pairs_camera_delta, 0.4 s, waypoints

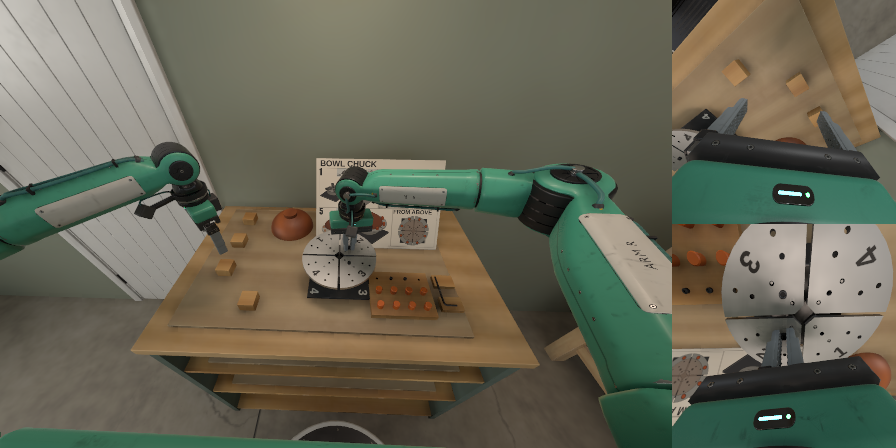R 39 64 666, -1 75 67, -99 8 -10, 9. L -323 35 590, 0 75 66, -69 -48 54, 104. Base. Camera 604, 0 -75 -66

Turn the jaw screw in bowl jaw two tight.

R: position x=-1 y=+0 z=-1 rotation rx=-0.2 ry=+38.3 rz=+34.6 grip=-8 | L: position x=+1 y=+0 z=+0 rotation rx=+0.2 ry=+0.5 rz=+0.6 | base forward=+0 left=+0 turn_left=+0.0
